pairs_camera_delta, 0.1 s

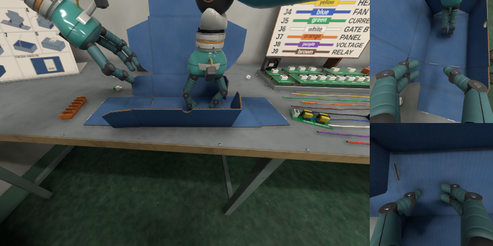R 53 -55 369, 0 74 67, -100 0 0, 36, tips 0 -28 145, 12 25 146, -12 25 146. L -143 -138 324, 55 44 70, 12 80 -59, 48, tips 0 33 145, 12 -32 146, -12 -32 146. Base. Head 0 42. Camera 1024, 0 -74 -67

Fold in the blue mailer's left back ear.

R: position x=+2 y=+14 z=+11 rotation rx=-0.6 ry=+0.2 rz=+0.1 grip=+1 thumb thumb_x=+0 thumb_y=+1 thumb_z=+1 index index_x=+0 index_y=+1 index_z=+1 middle middle_x=+0 middle_y=+1 middle_z=+1 | L: position x=-41 y=-13 z=+23 rotation rx=+4.0 ry=+7.7 rz=-14.6 grip=+3 thumb thumb_x=+0 thumb_y=+2 thumb_z=+0 index index_x=+0 index_y=-2 index_z=+0 middle middle_x=+0 middle_y=-2 middle_z=+0 | base forward=+0 left=+0 turn_left=+0.0 | head pan=+0.1 tilt=+0.0
